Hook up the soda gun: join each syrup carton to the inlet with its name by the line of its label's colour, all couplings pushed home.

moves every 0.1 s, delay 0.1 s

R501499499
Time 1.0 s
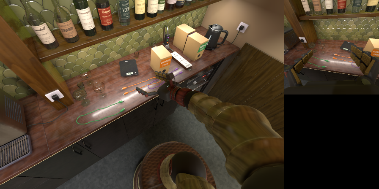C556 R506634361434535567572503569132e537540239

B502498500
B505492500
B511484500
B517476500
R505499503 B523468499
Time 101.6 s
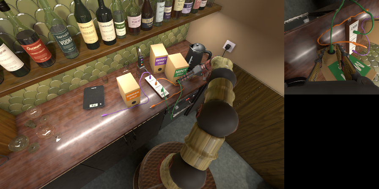C556 R588708426441580508421445473033e584608338

R476468479514490497500
R466465476514490498500
R458467475513491499500
R454470476511492499500
R453472477510492499500
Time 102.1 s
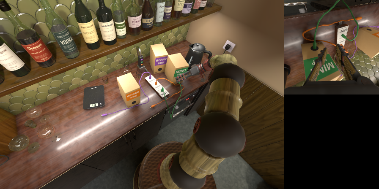C556 R573693416442579518425457449033e574589324

R452473479510492499500
R451476478509492499500
R449476478508492499500
R449477478508491500500
R449477478507491499500
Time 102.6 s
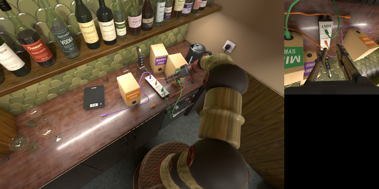C556 R549682406441578523432469434033e560574308

R449479477507491499500
R449478477506491499500
R449480476506491499500
R449480477505491499500
R449482476505490498500
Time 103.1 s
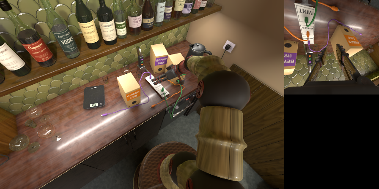C556 R524672396440576524442479421033e549566294

R449482476504490498500
R448483476504490498500
R448485476504489497500
R448487476504489497500
R448490476504488496500
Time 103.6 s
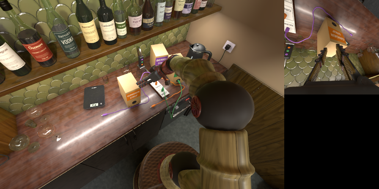C556 R498665385441578519456489411033e541561281

R448494476503488496500
R448498477502488495500
R448504478502488495500
R449511478502487494500
R451518479502487494500
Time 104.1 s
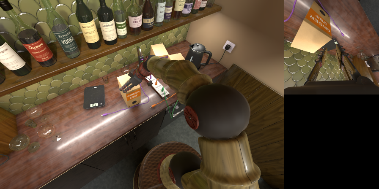C556 R471664374445583512474497403033e536558278

R452522480501487493500
R455528481501487492500
R458532483501487492500
R461537484501487492500
R464540485501487491500
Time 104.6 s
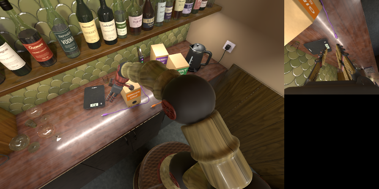C556 R448678365456590502497501400033e526561286

R468544486501486490500
R473546488501486490500
R480544490501488490500
R488539494501490492500
R495528497501492494500
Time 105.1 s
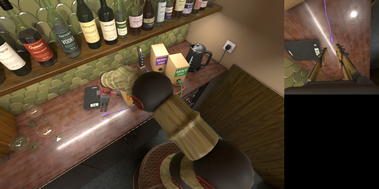C556 R434700359474596495520500402033e509571298

R501519498501494496500
R502508499501497498500
hold
R501499499
hold
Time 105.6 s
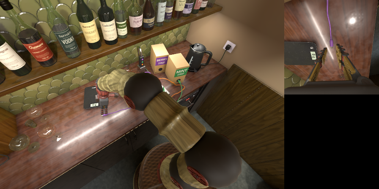C556 R433708359479598494527500404033e502576302

hold
hold
hold
R503498499
R504498500
hold
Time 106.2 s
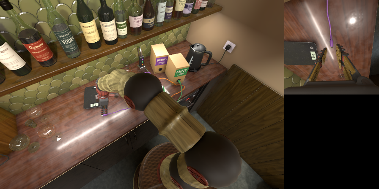C556 R433708359479598494526500404033e502576302

hold
R501498499
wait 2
R502501499500499500500
R502505499
R503514499500499500500
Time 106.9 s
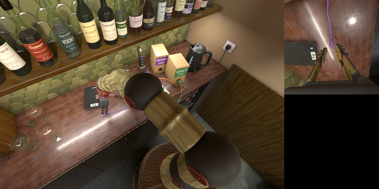C556 R433709359479598494527500404033e502576302

R503520500500498500500
R504524500
R503522500
R502519499
R502514499
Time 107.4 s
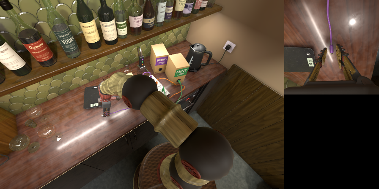C556 R434720359480598493529499404033e500582305

R501509499
R502506499
R501502499
hold
hold
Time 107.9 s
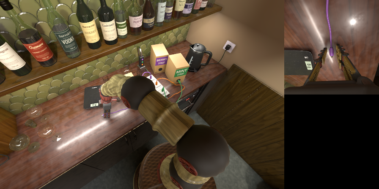C556 R434723360480598493529500404033e498584307

R501501499501500500467
hold
hold
Re505516496
Re505516496
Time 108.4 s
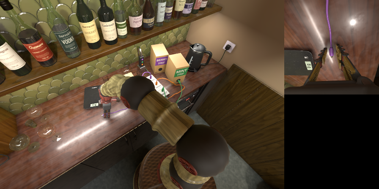C556 R434723360480598493529499404031e498584307

hold
hold
hold
Re504512497
Re504512497
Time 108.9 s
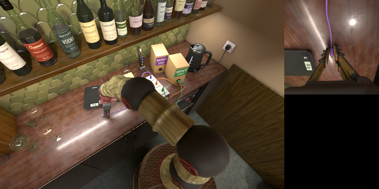C556 R434724360480598493529499404015e498585307

Re503512497
hold
hold
R502500499
hold
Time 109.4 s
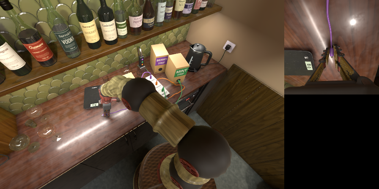C556 R434724360480598494529500404015e499586306

hold
R502495499
R502489499
R502477499501502501500
R502465499502504501500
R505453501505507502500
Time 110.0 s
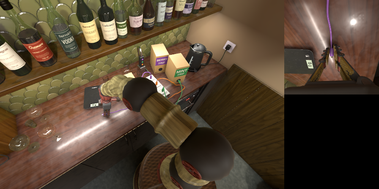C556 R434720359479598495528501404015e501583304

R509446502507510502500
R515443505508511503500
R519443508507512503500
R523445511507512503500
R526446513507511503500
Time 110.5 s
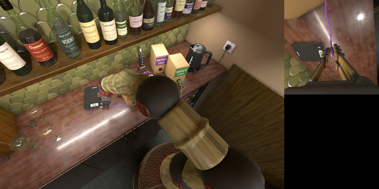C556 R439695362475596510512513402015e513567292

R530449514507511503500
R533451515507511503500
R535453517506511503500
R537454519506511503500
R540458521506512502500
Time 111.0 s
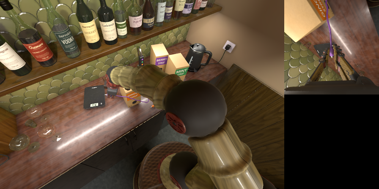C556 R453670369472592527492525404015e527556277

R542461523506512501500
R544464524506512501500
R545466526506512501500
R546469527505512501500
R547471528505512501500
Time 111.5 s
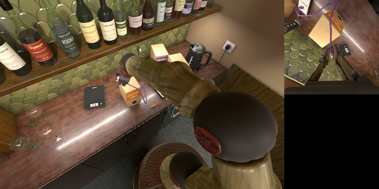C556 R473652380475588541472534410015e537551267

R549476529504512500500
R550478531504512500500
R551481532504513500500
R551483533504513500500
R551486533503513499500
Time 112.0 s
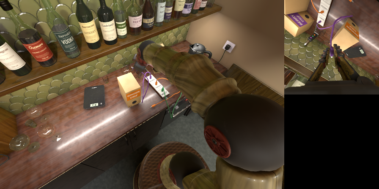C556 R497640394482584551454539420015e539549265

R551489533502513499500
R551495535501514500500
R550500536500514500500
R548510537499515500500
R544520536498515500500
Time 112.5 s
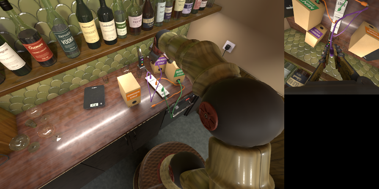C556 R521636411494583555437540433015e539548274

R537532534497514500500
R530540532497513500500
R523547529496513500500
R518550526496512501500
R515552524496511501500
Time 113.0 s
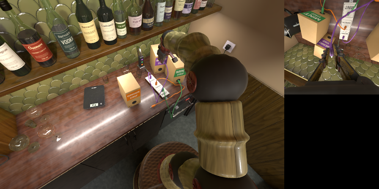C556 R537653427506586550423536447015e539555295

R513553522496511501500
R511554521495511501500
R510555520495510501500
R509556519495510501500
R508557518495510500500
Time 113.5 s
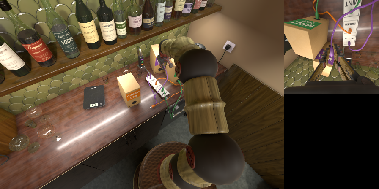C556 R543679438512591541413530460015e539568317

R507556516495510500500
R506554514495509501500
R505548511496508501500
R504540508497507500500
R502527505498505500500
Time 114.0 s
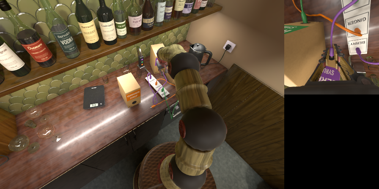C556 R547706446517594529407525472015e538587336

R501516502499503500500
R500506500
hold
hold
hold
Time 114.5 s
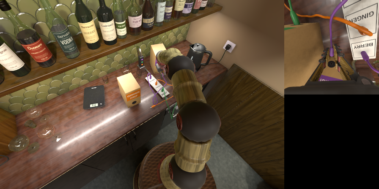C556 R548714448518595527406525476015e538593340

hold
hold
hold
R499498498
hold
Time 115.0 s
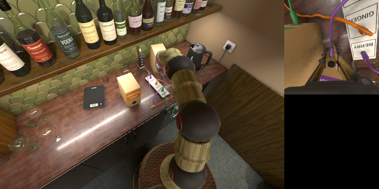C556 R548714448518595527406525476015e538594340

hold
R499498499
hold
hold
R499498502
R499497506500501500500
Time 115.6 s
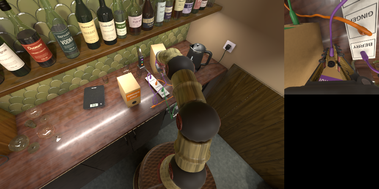C556 R547714448518595527406525476015e538594340

R498497510
R497498512500501500500
R497497513500501501500
R497497512
R497496511501501500500
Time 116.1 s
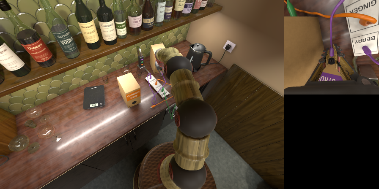C556 R546714453518595526406524477015e537597344

R497497509
R498498508
R498498507
R498499507
R497498509
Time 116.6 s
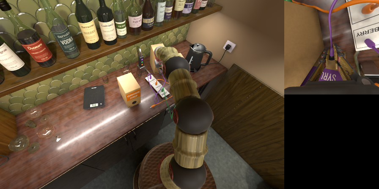C556 R546713459519595525405524478015e537600347

R497498510502499501500
R497498510
R497498511503499501500
R497498512
R497498510
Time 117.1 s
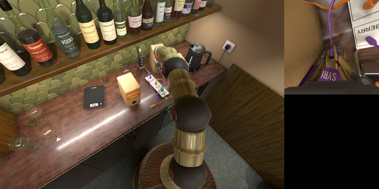C556 R545713463518595526405524478015e536603351

hold
hold
R498498508
R498498506
R499498503502500500500
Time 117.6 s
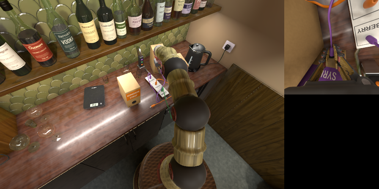C556 R544713463518595525405524478015e536604352

R499498501501500500500
R499498499
R500498498
hold
hold
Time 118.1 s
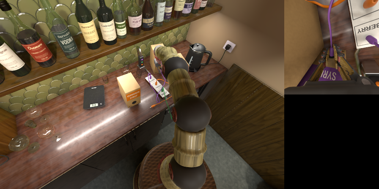C556 R545713461519595526405524478015e536602349

R499498498500500500518
hold
hold
hold
hold
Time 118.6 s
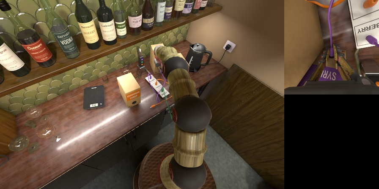C556 R545713461519595526405524478015e536602349

hold
hold
hold
R500497498
R500494497
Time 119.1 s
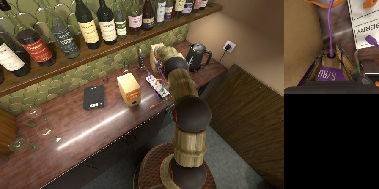C556 R545713461518595526405524478033e537601348

R498489496
R497482495501499500500
R495477493501497500500
R495471489501491500500
R494467484502484501500
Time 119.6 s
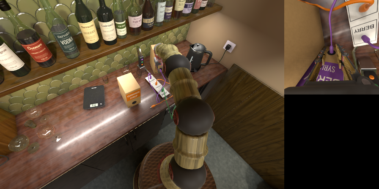C556 R544707459518595527406525476033e536596346

R496463479502480501500
R497462474502479501500
R498460468502477500500
R498460463502476500500
R496463458502475500500
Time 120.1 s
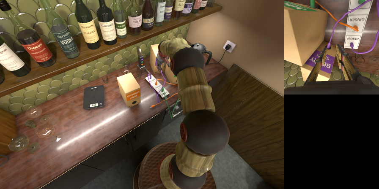C556 R542689447506593536421526445033e539578331

R494469454501476500500
R489478450501476500500
R485486448500477500500
R481495446499478499500
R480500446497479499500
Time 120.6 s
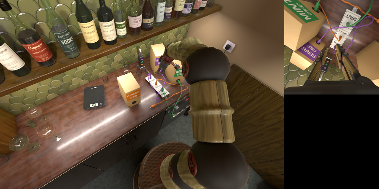C556 R537678424491592538449528419033e541562310

R479506446496478499500
R480509447495477499500
R481515448494476499500
R484521450492474499500
R488529453490473499500
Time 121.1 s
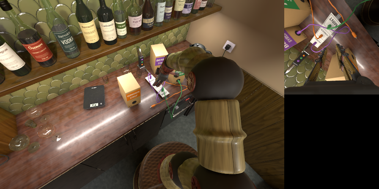C556 R527683398481595526485524404033e541557296

R493534458489472499500
R497537465489472499500
R501537472490473498500
R503533481491477498500
R503526488493481498500
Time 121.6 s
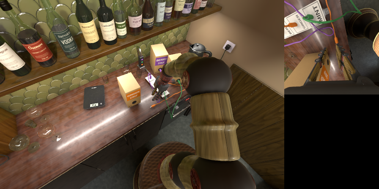C556 R524700381478598499532506405033e540563302

R503519494495487499500
R502511497498492499500
R502504498499497500500
R501500498500499500500
hold
